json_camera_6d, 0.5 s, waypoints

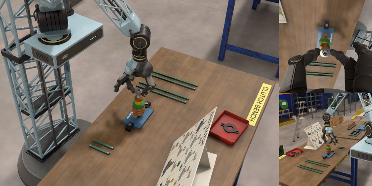R -5 -11 1699, -3 76 65, -91 -28 29, 27, tips 0 -27 175, 30 95 176, 0 23 177, -30 94 177. Base. Camera 1256, 1 -76 -65
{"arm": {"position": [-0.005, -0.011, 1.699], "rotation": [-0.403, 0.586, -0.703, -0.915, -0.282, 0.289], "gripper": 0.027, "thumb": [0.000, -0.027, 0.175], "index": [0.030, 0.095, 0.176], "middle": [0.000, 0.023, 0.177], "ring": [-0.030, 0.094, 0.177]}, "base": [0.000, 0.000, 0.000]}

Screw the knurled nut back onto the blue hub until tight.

{"arm": {"position": [-0.004, -0.006, 1.703], "rotation": [-0.403, 0.585, -0.704, -0.915, -0.282, 0.289], "gripper": 0.012, "thumb": [0.000, -0.014, 0.171], "index": [0.030, 0.095, 0.176], "middle": [0.000, 0.002, 0.170], "ring": [-0.030, 0.094, 0.177]}, "base": [0.000, 0.000, 0.000]}
